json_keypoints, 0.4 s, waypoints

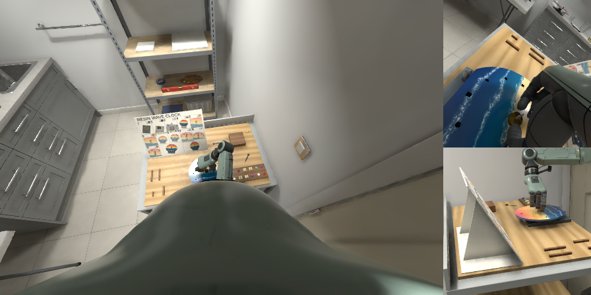R 494 80 59, 2 0 -100, -6 100 0, 16, tips 22 32 129, 23 81 131, 8 52 90, -13 49 79. Base. Camera 99 -3 968, 53 -2 -85, -4 -100 0
{"arm": {"points": [492.3, 79.8, 179.3, 495.1, 62.0, 59.3, 493.1, 97.8, 59.3], "thumb": [22.5, 31.8, 128.7], "index": [23.2, 81.1, 130.8], "middle": [7.9, 52.4, 89.6], "ring": [-13.4, 48.6, 79.3]}, "base": [0.0, 0.0, 0.000]}

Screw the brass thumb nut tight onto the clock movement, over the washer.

{"arm": {"points": [491.8, 81.7, 178.9, 503.7, 67.5, 58.9, 479.7, 95.1, 58.9], "index": [22.9, 80.9, 130.6], "middle": [7.9, 52.5, 88.7], "ring": [-13.4, 48.7, 79.5]}}
